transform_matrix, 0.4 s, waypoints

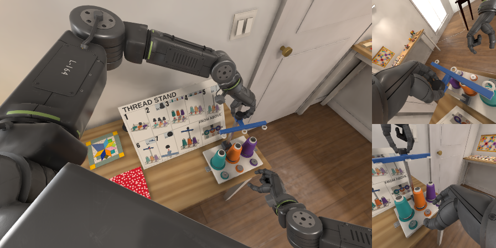R 365 -119 158, 18 63 -76, 96 -27 0, 24, tips 12 13 104, 12 64 105, 5 36 63, -8 34 55, -18 33 50. L 524 -5 267, 0 0 -100, -26 96 0, 22, tips 16 -21 104, 20 -57 105, 5 -54 105, -8 -35 48, -18 -34 43. Base. Head 23 56. Camera 121 27 740, 51 22 -83, 39 -92 0
right matrix: 0.203 0.963 0.176 0.365 0.733 -0.268 0.625 -0.119 0.649 0.003 -0.760 0.158; gripper: 0.024; thumb: 0.012 0.013 0.104; index: 0.012 0.064 0.105; middle: 0.005 0.036 0.063; ring: -0.008 0.034 0.055; little: -0.018 0.033 0.050
left matrix: -0.965 -0.263 -0.003 0.524 -0.263 0.965 0.004 -0.005 0.002 0.004 -1.000 0.267; gripper: 0.022; thumb: 0.016 -0.021 0.104; index: 0.020 -0.057 0.105; middle: 0.005 -0.054 0.105; ring: -0.008 -0.035 0.048; little: -0.018 -0.034 0.043
base: 0.000 0.000 0.000
head: 0.400 0.976

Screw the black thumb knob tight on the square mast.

right matrix: 0.202 0.963 0.176 0.365 0.734 -0.268 0.624 -0.119 0.649 0.003 -0.761 0.158; gripper: 0.025
left matrix: -0.966 -0.258 -0.003 0.523 -0.258 0.966 0.004 -0.005 0.002 0.005 -1.000 0.267; gripper: 0.007; thumb: 0.012 -0.043 0.097; index: 0.019 -0.045 0.101; middle: 0.005 -0.046 0.101; ring: -0.009 -0.036 0.047; little: -0.018 -0.035 0.043
